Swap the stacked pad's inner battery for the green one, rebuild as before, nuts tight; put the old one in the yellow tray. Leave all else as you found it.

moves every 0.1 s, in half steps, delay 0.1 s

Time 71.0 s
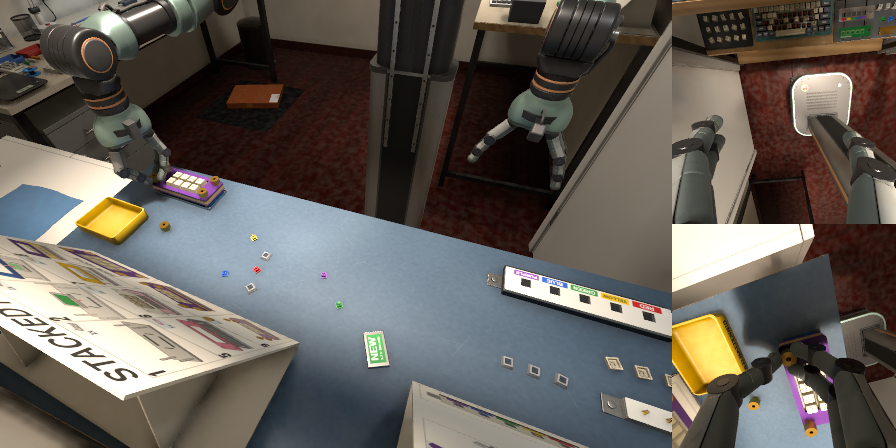C548 R403606380500600500559500581006t500490646i512515647m488511647e435541452 L579603376500600501413499549126t500575645i512426647m488426647e617530444

Rt500497499i500503499m500503499
Rt500496499i500504499m500504499
Rt500494500i500505500m500505500
Ri500502500m500505500
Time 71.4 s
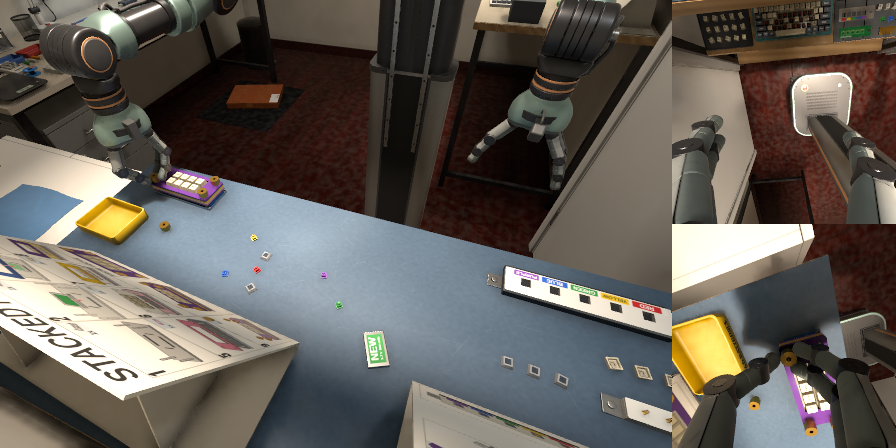C548 R403606380500600500559500581013t500487645i512518646m488515646e435541452 L579603376500600501413499549126t500575645i512426647m488426647e617530444

Rt500496500i500499500m500502500
R502494500500510500500t500498500i500497500
R502490500500528500500
R500490502498562500500
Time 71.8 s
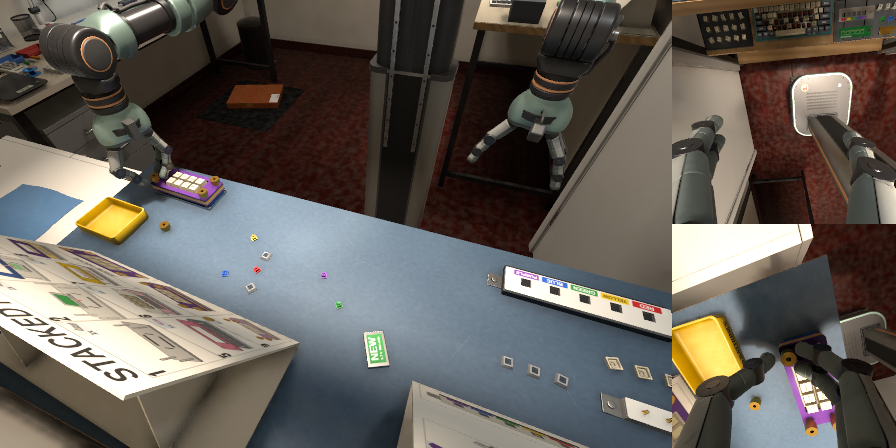C548 R403605380500600500561500579020t500481645i512520646m488518646e435541452 L579603376500600501413499549126t500575645i512426647m488426647e617530444

R499492504500592500500
R499496506500606500500
R499498504500610500500
R501498504500610500500
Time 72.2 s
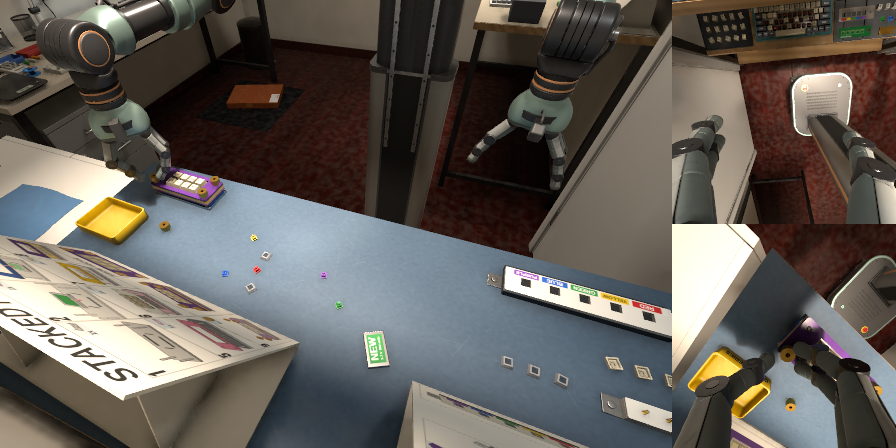C548 R403604380500600500596500528020t500481645i512518646m488518646e434541453 L579602376500600501413499549126t500575645i512426647m488426647e617530444

R501498504500610500500
R503498506500612500500
R503498504500612500500
R505498503500610500500
